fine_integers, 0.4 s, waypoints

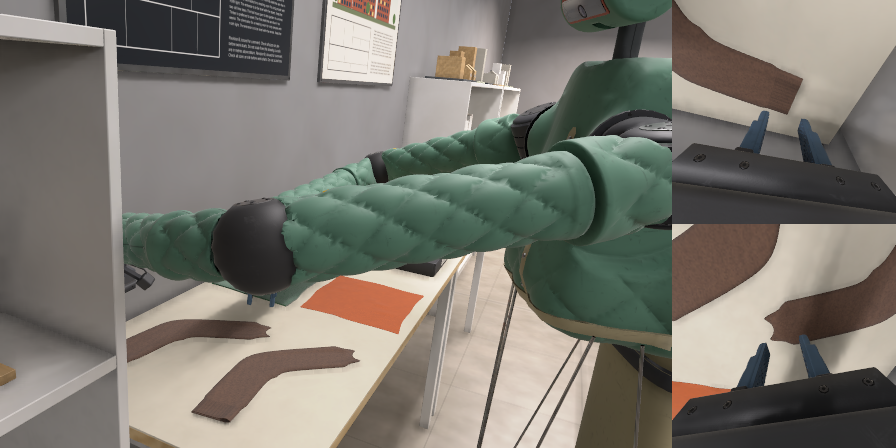R 699 -193 85, 6 0 -100, 99 11 6, 42. L 986 1 86, 13 -11 -98, 36 93 -6, 42. Base. Camera 494 932 618, 3 -96 -28, -99 -6 8
69867,-19275,8525,20693,23101,645,4231,98624,74,8594,5417,29371,-1269,4166,0,0,0

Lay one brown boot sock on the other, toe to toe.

68971,-19058,1349,20810,23021,649,4231,98180,268,1417,5266,29344,-1286,4166,15,-5,1
